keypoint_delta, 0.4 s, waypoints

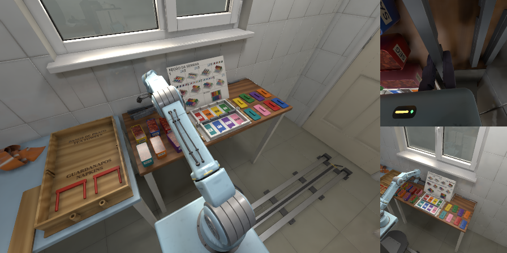R -210 590 732, -1 100 0, -58 0 82, 13. Base. Camera 660, 0 72 69, 100 0 0

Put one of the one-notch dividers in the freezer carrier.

R568451444488501513496500486 B500500500
